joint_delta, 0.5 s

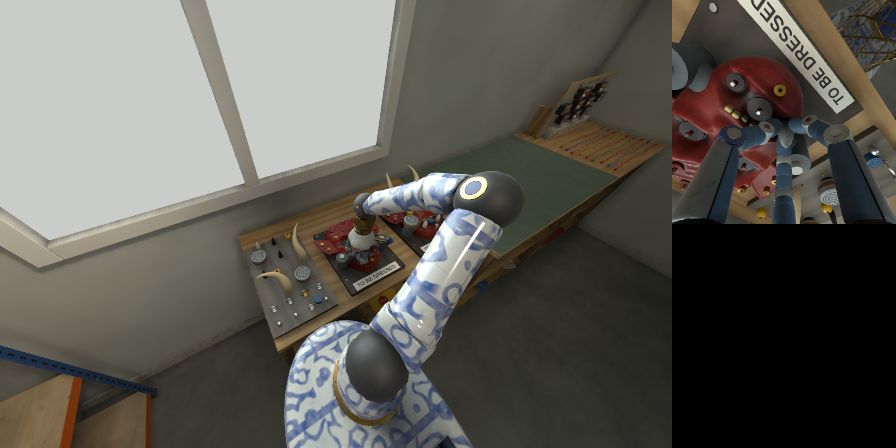R joints -100 -45 -118 121 -55 49 -90, 394 -205 929, 1 -1 -100, -27 96 -1, 11, tips 0 -11 146, 13 7 146, -12 7 146. Torso joints 587. Base. Camera 9 112 1612, 60 -34 -72, -49 -87 0

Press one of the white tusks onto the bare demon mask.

R491490488499488493508508t500525484i469483476m529483477 T499 B500500500
